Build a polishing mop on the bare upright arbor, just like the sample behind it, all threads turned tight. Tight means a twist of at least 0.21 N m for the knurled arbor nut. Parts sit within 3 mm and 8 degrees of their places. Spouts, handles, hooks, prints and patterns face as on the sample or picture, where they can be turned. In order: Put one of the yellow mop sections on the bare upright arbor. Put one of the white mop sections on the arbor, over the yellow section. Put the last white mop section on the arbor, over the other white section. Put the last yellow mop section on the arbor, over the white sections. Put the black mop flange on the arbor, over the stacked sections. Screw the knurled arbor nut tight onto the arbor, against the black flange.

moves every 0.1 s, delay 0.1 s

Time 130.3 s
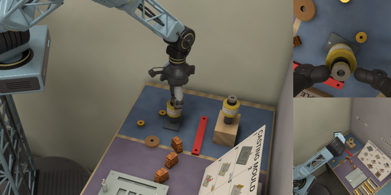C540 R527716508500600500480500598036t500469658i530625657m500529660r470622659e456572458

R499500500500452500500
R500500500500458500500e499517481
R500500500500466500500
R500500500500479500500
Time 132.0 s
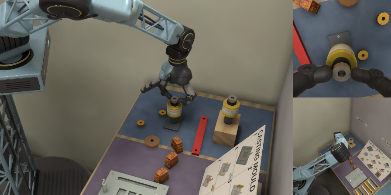C540 R527717507500600500419500558027t500473658i530624658m500523660r470621661e455581448

R500500500500514500500t500509496i500492506m500487494r500493506
R500499500500526500500t500509497i500492506m500487495r500496503
R500499501500538500500i500492506r500498501e501487514
R500500500500546500500i500492505r500498501
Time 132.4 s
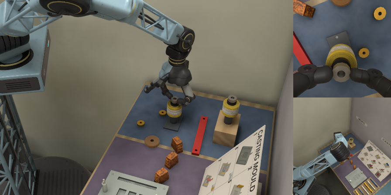C540 R527717507500600500431500572024t500474657i530614666m500522659r470611668e455578450

R500500500500549500500i500492505r500497502
R500500500499550501500i500496503r500495503e502483523
R500500501499550501500i500494503r500495503
R501500500500551500500
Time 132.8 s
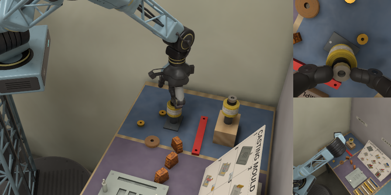C540 R527717507500600500490500599024t500474657i530606671m500522659r470608670e456572458

R501500499500551500500i500501499r500497502e501485523
R500500500500551500500
R500501500499552500500
R500500500499553500500e503487526
